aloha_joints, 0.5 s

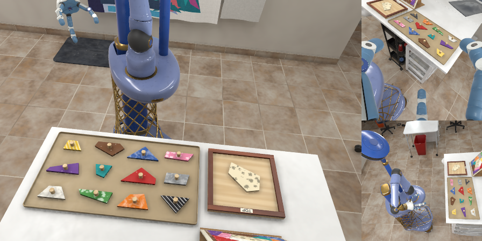R joints 40 -7 -72 116 45 103 -17, 130 -257 1229, 87 17 -45, 4 -96 -28, 131, tips 0 -73 147, 63 37 147, -63 37 147. Torso joints 546. Base. Camera 1204 -251 1788, -64 28 -72, 32 94 7
[0.693, -0.120, -1.260, 2.030, 0.788, 1.795, -0.299, 0.92, 0.000, -0.073, 0.147, 0.063, 0.037, 0.147, -0.063, 0.037, 0.147, 0.546, 0.000, 0.000, 0.000]

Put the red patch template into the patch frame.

[0.693, -0.120, -1.260, 2.030, 0.789, 1.795, -0.299, 0.68, 0.000, -0.060, 0.147, 0.046, 0.026, 0.147, -0.046, 0.026, 0.147, 0.546, 0.000, 0.000, 0.000]
